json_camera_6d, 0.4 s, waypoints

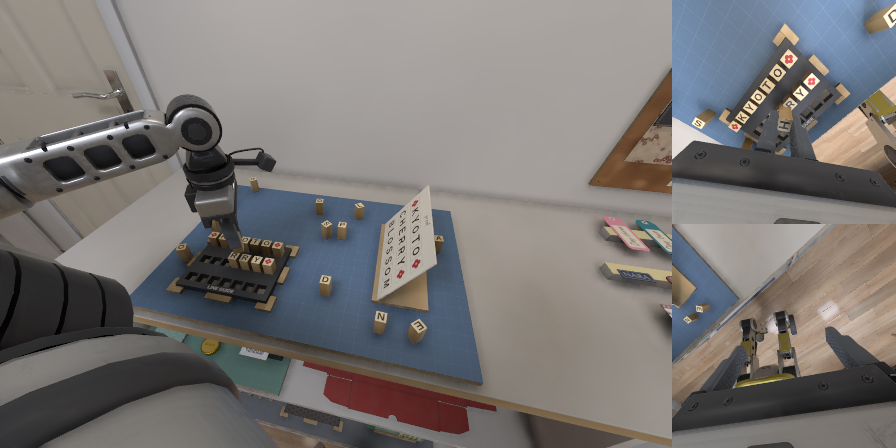R 286 121 117, 0 76 65, 80 39 -46, 110. L -188 25 483, 1 76 65, 26 62 -74, 17. Base. Head 37 40. Camera 431, 0 -76 -65
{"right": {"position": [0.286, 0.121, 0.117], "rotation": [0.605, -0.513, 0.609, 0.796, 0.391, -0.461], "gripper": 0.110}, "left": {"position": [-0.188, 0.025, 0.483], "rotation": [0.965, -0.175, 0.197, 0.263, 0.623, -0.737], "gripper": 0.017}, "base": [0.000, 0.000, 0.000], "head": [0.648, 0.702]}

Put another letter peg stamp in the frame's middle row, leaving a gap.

{"right": {"position": [0.286, 0.120, 0.117], "rotation": [0.604, -0.514, 0.609, 0.797, 0.391, -0.461], "gripper": 0.110}, "left": {"position": [-0.242, 0.023, 0.492], "rotation": [0.986, 0.110, -0.126, -0.168, 0.634, -0.755], "gripper": 0.000}, "base": [0.000, 0.000, 0.000], "head": [0.648, 0.702]}
